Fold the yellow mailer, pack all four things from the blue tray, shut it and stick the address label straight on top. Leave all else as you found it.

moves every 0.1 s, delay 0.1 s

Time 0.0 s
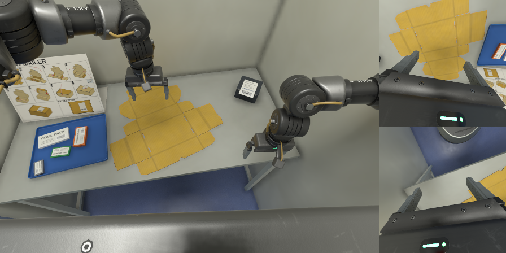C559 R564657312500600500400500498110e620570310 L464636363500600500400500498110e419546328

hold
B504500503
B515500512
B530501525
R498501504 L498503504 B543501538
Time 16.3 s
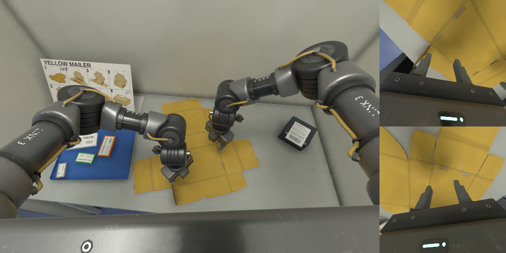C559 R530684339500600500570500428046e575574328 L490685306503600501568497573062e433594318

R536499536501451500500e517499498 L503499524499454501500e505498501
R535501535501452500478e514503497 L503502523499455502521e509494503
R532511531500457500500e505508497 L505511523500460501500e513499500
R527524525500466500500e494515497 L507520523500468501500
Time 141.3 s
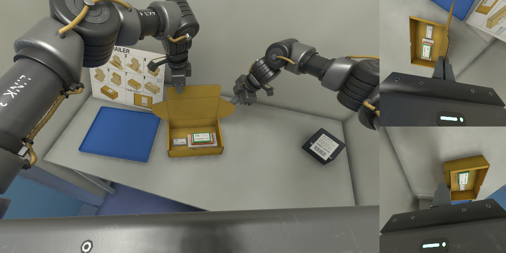C559 R545661373466593511505514401000e604579318 L491638373500600500495500600002e455548327

R480501477518500498500
R474501481519501498500
R469502488519502498500
R467502496519502497500
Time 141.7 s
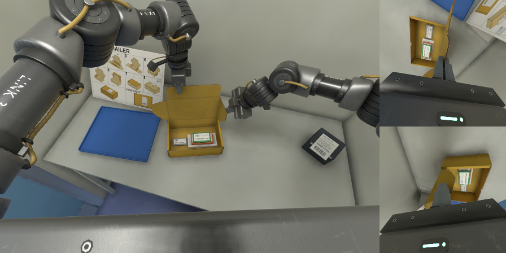C559 R538661364468588535505539408000e613584311 L491638373500600500495500600002e455548327

R466501505519502497500
R468500513518502498500
R473501519517502499500
R480500522514501499500
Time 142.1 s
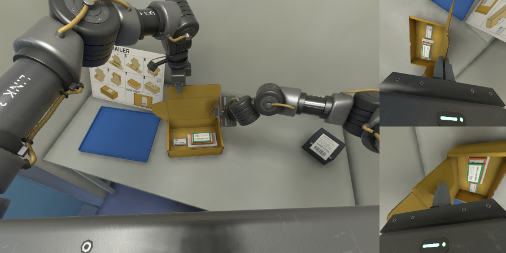C559 R526661365474577558504561421000e607592310 L491638373500600500495500600002e455548327

R489501515509501499500
R496499504503500499500
R502494485496500499500e504496500
R505488471492501498512e505492502
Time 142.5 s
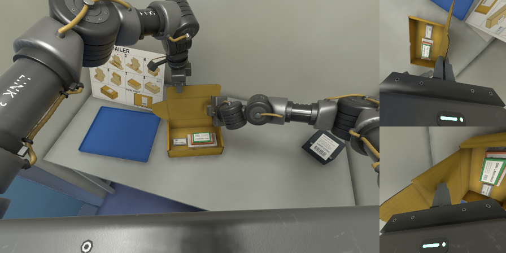C559 R522661370476569568504570429000e603595310 L491638373500600500495500600002e455548327

R506480470489502497500e497483512
R505475475486502496500e486470524
R506470481484502496532e479456530 L500507500499500500528
R506462486479502494500e474436535 L500504500
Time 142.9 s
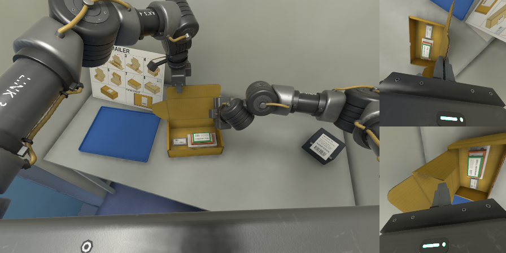C559 R523653358479579558505560420000e602589315 L491638373500600501495499600002e454548328

R507452492474503491540e470416535 L498501500
R504446501471503489540e464406529 L486499499500500496500
R499446508470503488538e455409520 L470495498501500492500e443487507
R490459521473503489500e444428513 L458495497501499489500
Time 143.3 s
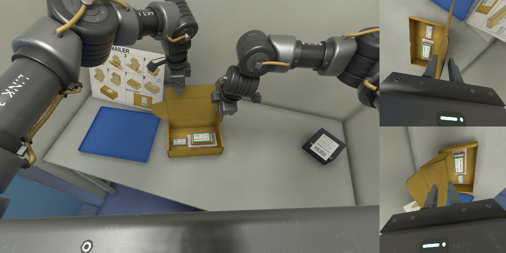C559 R525636354488594531506531405032e591559326 L489639372501600500495500600030e450547327

R483470535478502491500e432445507 L454495497501500488483
R484486543487501494500e434467502 L455501504501500487500
R490496544e445487500 L458508512501500485470
R497501532e467497499 L471518514500500486500
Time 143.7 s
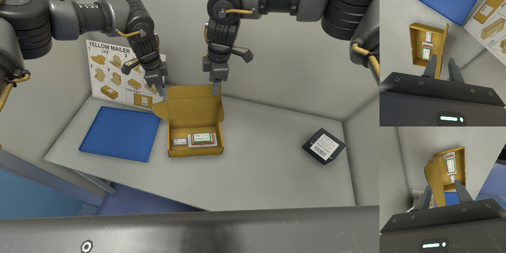C559 R522624364499600502506502400056e568537331 L475637372515599501495500600030e423545329

R502501515 L485528511501500488500
R503501503 L497525504501500492500
L500511501
hold
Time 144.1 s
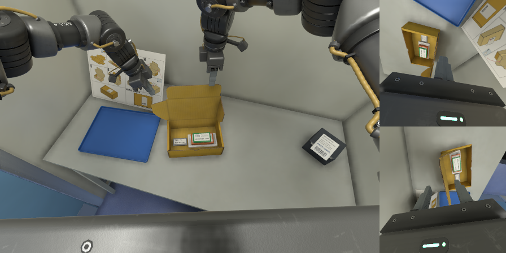C559 R520624374500600500506500400056e559535330 L464646377533594502495500600000e411554326

hold
hold
R500500500
hold
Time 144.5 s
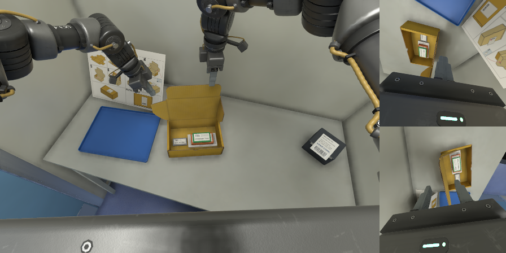C559 R520624374500600500506500400056e559536330 L464647377534594502494500600000e410555326

R500500500 L501500501
R500500501
hold
R500500500
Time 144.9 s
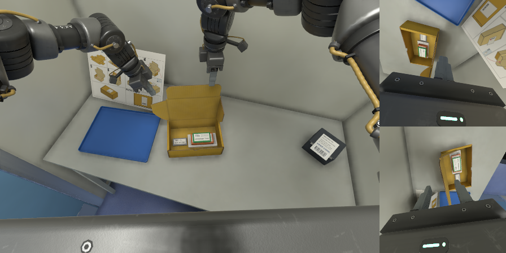C559 R520624375500600501506501400056e559536330 L464647377534594502494500600000e411555326

hold
L500500500
R500504499500500500487 L500501500
R500517498 L500503499
R500529498500500500474 L500506499
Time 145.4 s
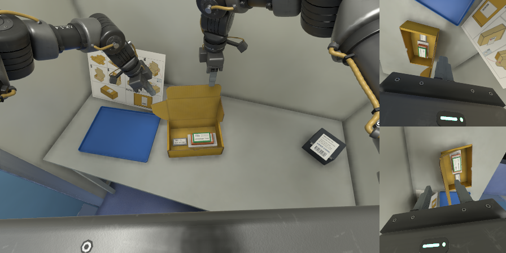C559 R520625374500600500506500400056e559536331 L464647377534594502494500600000e411555326

R500535498 L500509499
R500532498500500500460 L501512499
R500520499500500500470 L501514499
R499507500 L501515498
